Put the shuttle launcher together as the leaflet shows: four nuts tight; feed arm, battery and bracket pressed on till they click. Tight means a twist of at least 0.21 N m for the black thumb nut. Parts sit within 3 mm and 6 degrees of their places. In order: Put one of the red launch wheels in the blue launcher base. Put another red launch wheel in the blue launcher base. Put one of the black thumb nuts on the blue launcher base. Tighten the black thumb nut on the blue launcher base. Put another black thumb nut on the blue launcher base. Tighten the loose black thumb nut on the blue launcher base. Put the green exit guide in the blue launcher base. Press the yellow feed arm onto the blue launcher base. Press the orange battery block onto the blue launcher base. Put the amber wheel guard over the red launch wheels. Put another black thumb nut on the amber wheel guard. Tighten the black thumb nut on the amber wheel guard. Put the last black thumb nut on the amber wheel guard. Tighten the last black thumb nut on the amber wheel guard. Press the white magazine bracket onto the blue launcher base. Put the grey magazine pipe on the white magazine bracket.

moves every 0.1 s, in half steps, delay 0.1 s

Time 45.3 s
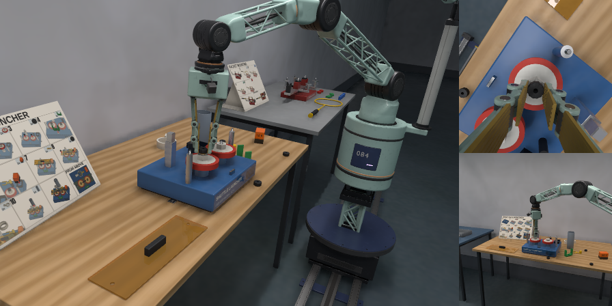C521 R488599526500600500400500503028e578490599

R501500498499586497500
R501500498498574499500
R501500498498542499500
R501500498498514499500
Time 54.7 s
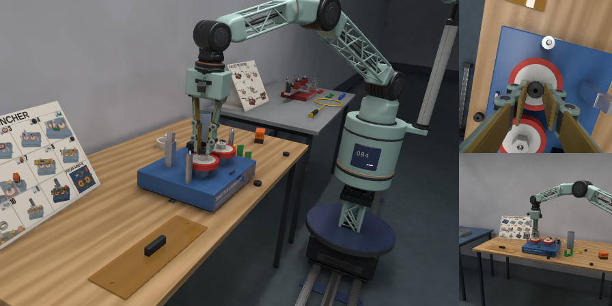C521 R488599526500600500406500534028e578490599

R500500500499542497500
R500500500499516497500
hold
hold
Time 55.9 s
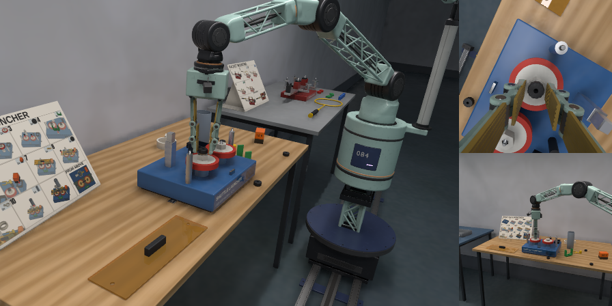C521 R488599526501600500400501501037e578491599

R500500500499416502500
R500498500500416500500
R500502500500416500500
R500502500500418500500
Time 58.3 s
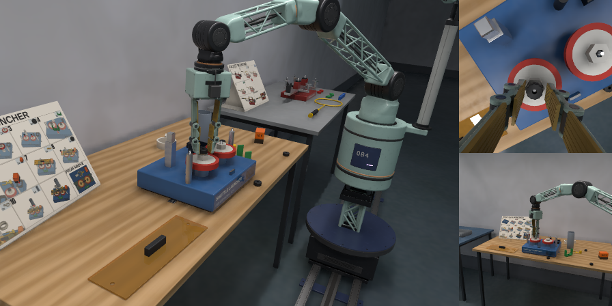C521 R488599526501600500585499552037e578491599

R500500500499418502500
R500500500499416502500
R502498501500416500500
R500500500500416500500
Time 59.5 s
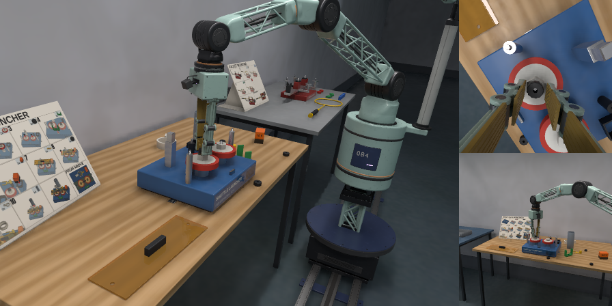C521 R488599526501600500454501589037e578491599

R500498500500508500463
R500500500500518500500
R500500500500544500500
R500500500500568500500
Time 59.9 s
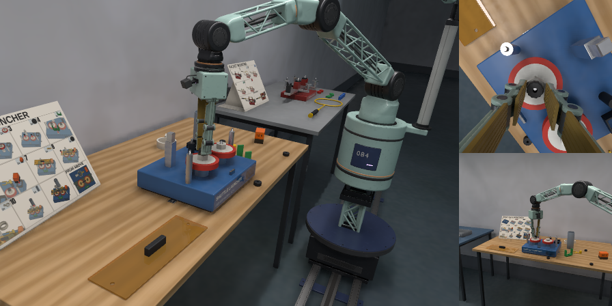C521 R488599526501600500463501593029e578491599

R500500500500582500500
R499500502500584500500
R499500502502584501500
R499500502503586499500
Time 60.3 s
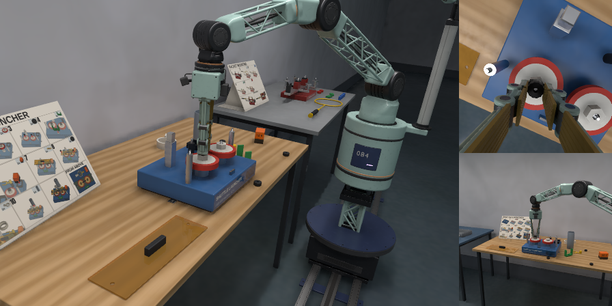C521 R488599526500600499520501598028e578490599

R499500502501586498500
R498500504501584498500
R500500504503584499500
R500500504503584499500
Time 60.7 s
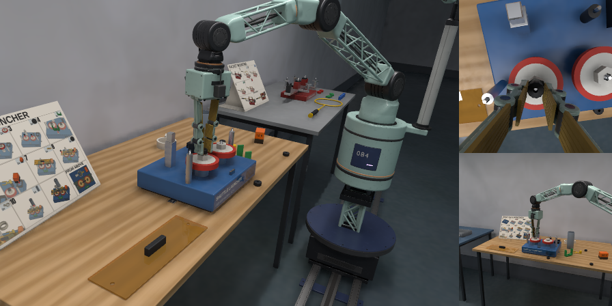C521 R488599525500600499573500568028e578490599

R500500504501586498500
R500500504501584498500
R502500505503584499500
R502500505504584497500
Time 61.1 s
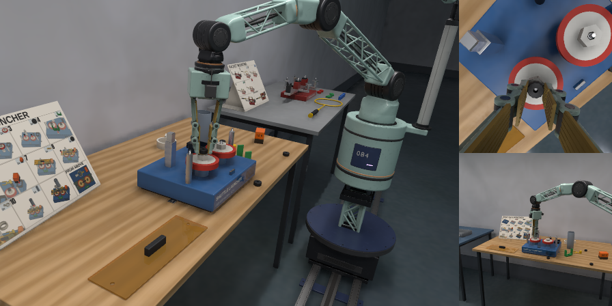C521 R488599525500600499599500514028e578490599

R502500505502586496500
R504500506501586498500
R504500506501584498500
R504500506502584496500
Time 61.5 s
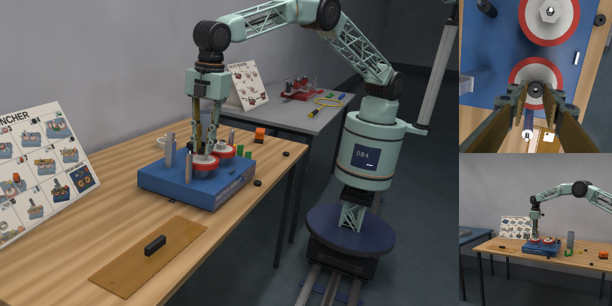C521 R488599525499600499592500460028e578490599

R504500506502584496500
R504500504502586496500
R506500505502586496500
R506500505502584496500
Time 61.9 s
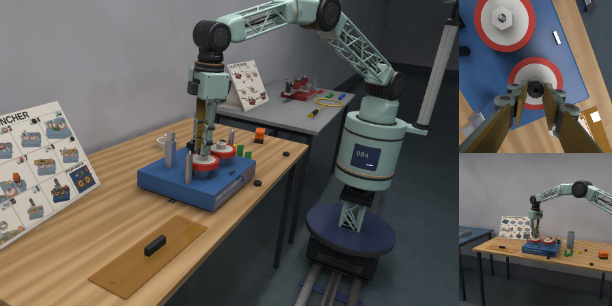C521 R487599525499600499545500411028e578490599

R506500505501584498500
R507500504499584497500
R505500503500584496500
R505500503500584496500
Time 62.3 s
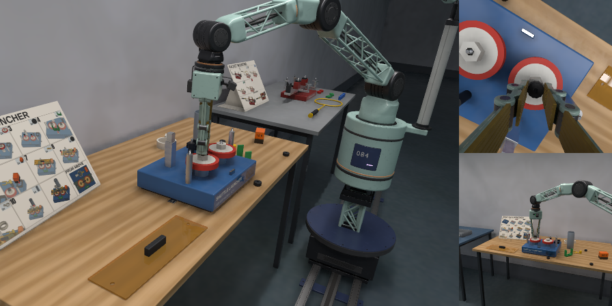C521 R487599526499600499485499401028e578490599

R505500503499584497500
R506500501501584498500
R506500501501584498500
R506500501501584498500
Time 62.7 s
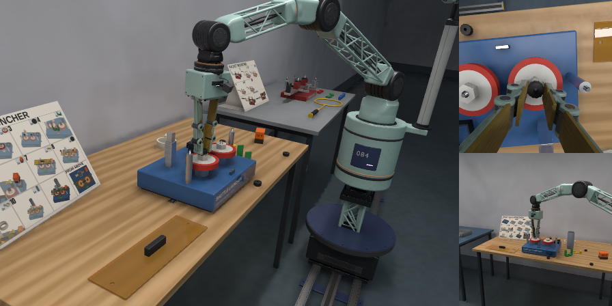C521 R487599526500600500437500423028e578491599

R504500500499586497500
R504500500499586497500
R504500500501584498500
R504500497501584498500
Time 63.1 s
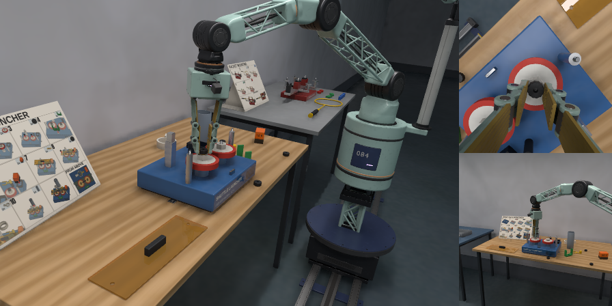C521 R488599526500600500402500481028e578490599

R504500497499584497500
R503500499499584497500
R501500498499584497500
R501500498499574497500
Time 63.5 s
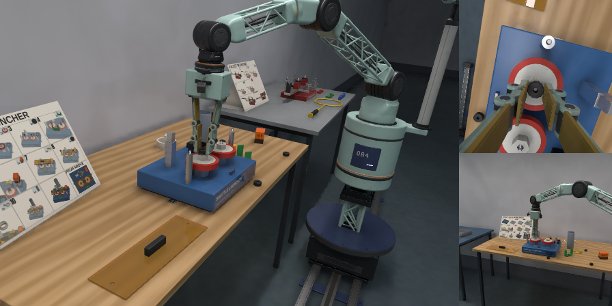C521 R488599526500600500409500541028e578490599

R501500498498542499500
R501500498498514499500
hold
hold
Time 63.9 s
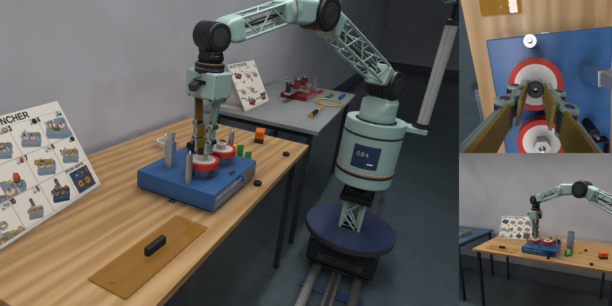C521 R488599526500600500423500564028e578490599

R500500500498494499510
R500500500498484499509
R500500500498460499500
R500500500500436500500
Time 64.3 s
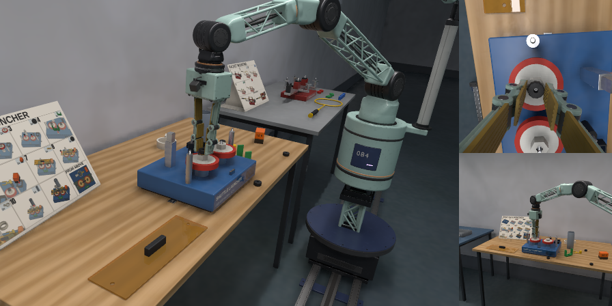C521 R488599526500600500418500558037e578490599

R500500500500422500500
R500500500500420500500
R500500500500422500500
R500500500500422500500
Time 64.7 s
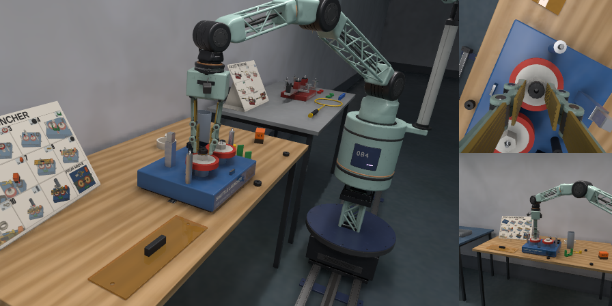C521 R488599526500600500400500506037e578490598

R500500500498422499500
R500500500498422499500
R500500500500422500500
R500500500500422500500
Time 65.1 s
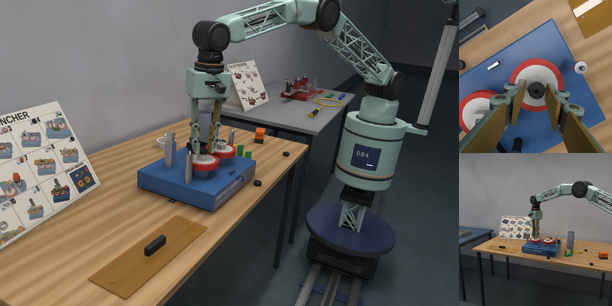C521 R488599526501600499413500451037e578491599

R500500500500422500500
R499500502500422500500
R500500500499422502500
R500500500499422502500
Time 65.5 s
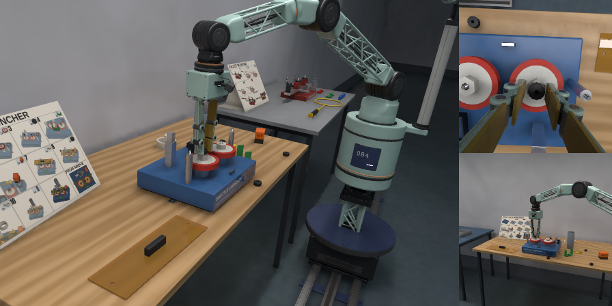C521 R488599526501600500454500411037e578491599

R500498500500422500500
R500500500500426500500
R500502500500454500500
R500500500500484500500
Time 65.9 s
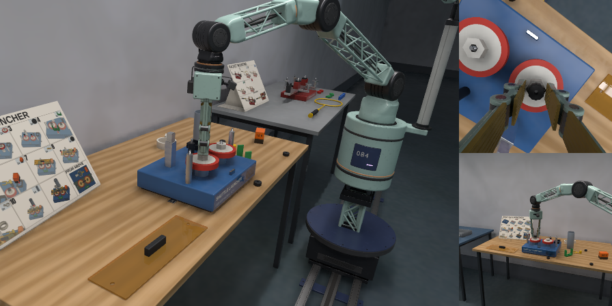C521 R488599526501600500502500400037e578490599

hold
hold
R500498500500506500463
R500498500500516500500
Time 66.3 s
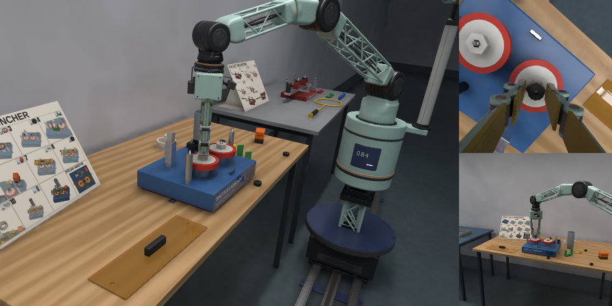C521 R488599526501600500509500400037e578491599

R500500500500540500500
R500500500500564500500
R499500502500574500500
R499500502500576500500
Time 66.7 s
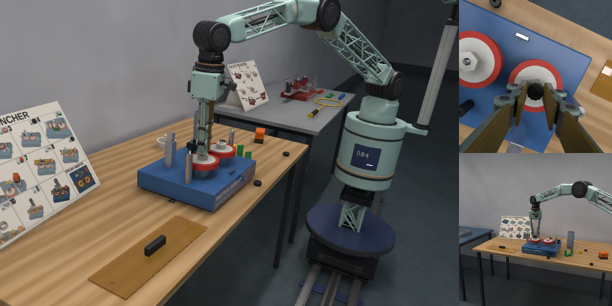C521 R488599526500600500475500403028e578491598

R501500503501578498500
R501500503501574498500
R500500504501556498500
R500500504502538501500
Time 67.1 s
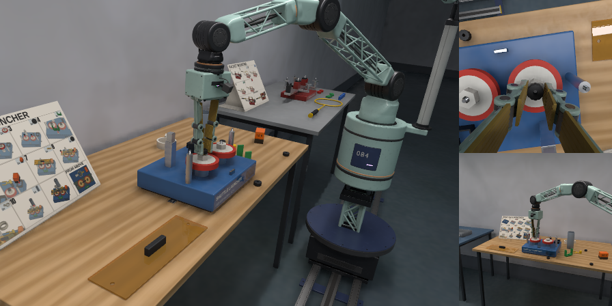C521 R488599525501600499429500429028e578491599

R500500504500528500500
R500500504501526498500
R500500504501526498500
R500500504503528499500
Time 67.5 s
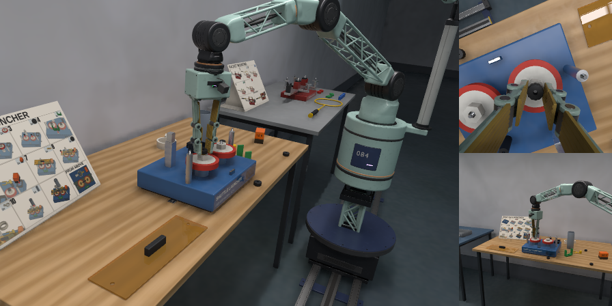C521 R488599525501600499416500446028e578491599

R502500505503546499500
R502500505503566499500
R502500505503576499500
R503500504503574499500
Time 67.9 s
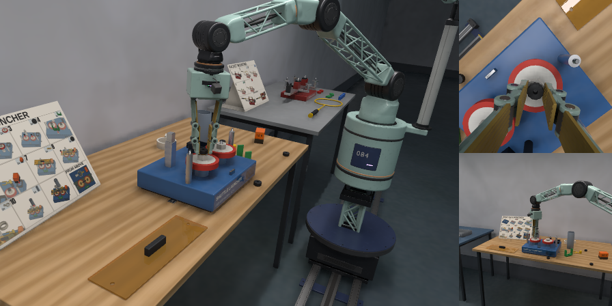C521 R488599525500600499402500480028e578491599

R500500500500478500500
hold
hold
hold
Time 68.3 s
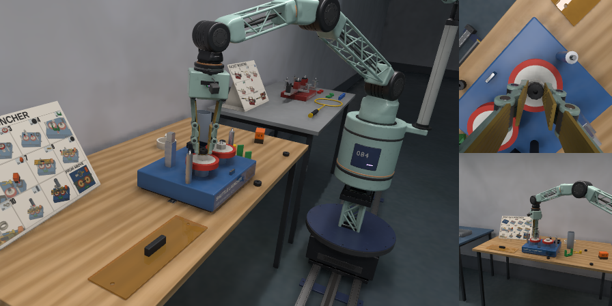C521 R488599526500600499402500479028e578491599

hold
R500500500500520500500
R500500500500542500500
R500500500500554500500
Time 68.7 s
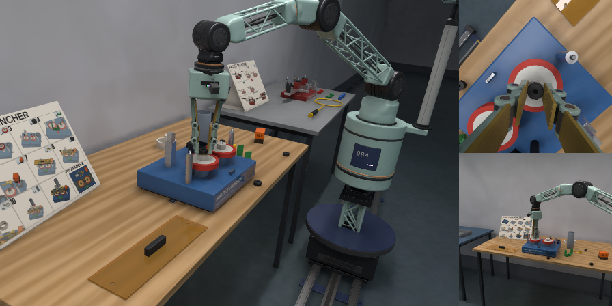C521 R488599526500600499401500487028e578491599

R500500500500550500500
R500500500500532500500
hold
hold
